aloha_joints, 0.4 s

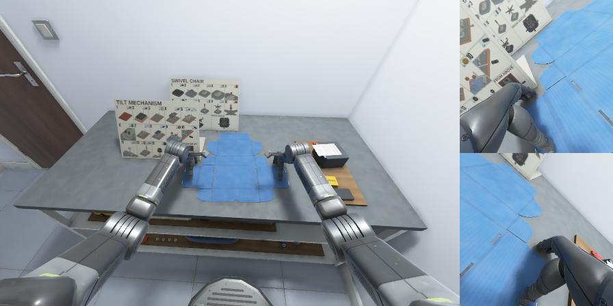R joints 42 10 -23 55 18 -62 10, 620 -195 781, -12 -1 -99, 99 6 -12, 96, tips 15 -12 123, 21 106 124, 4 106 125, -13 107 122, -28 104 102. L joints 36 13 -21 65 13 -66 17, 596 220 781, -12 -1 -99, -99 -6 12, 96, tips 15 12 123, 21 -106 124, 4 -106 125, -13 -107 122, -28 -104 102. Torso joints 347. Base. Head 4 45. Camera 79 5 1441, 70 4 -72, 6 -100 0
[0.634, 0.222, -0.361, 1.126, 0.232, -1.160, 0.300, 1.00, 0.015, 0.012, 0.123, 0.021, -0.106, 0.124, 0.004, -0.106, 0.125, -0.013, -0.107, 0.122, -0.028, -0.104, 0.102, 0.735, 0.177, -0.404, 0.956, 0.306, -1.080, 0.176, 1.00, 0.015, -0.012, 0.123, 0.021, 0.106, 0.124, 0.004, 0.106, 0.125, -0.013, 0.107, 0.122, -0.028, 0.104, 0.102, 0.347, 0.000, 0.000, 0.000, 0.064, 0.787]

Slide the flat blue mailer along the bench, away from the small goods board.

[0.610, 0.229, -0.359, 1.164, 0.230, -1.175, 0.308, 1.00, 0.015, 0.012, 0.123, 0.021, -0.106, 0.124, 0.004, -0.106, 0.125, -0.013, -0.107, 0.122, -0.028, -0.104, 0.102, 0.706, 0.189, -0.404, 1.008, 0.304, -1.101, 0.187, 1.00, 0.015, -0.012, 0.123, 0.021, 0.106, 0.124, 0.004, 0.106, 0.125, -0.013, 0.107, 0.122, -0.028, 0.104, 0.102, 0.347, 0.000, 0.000, 0.000, 0.063, 0.787]
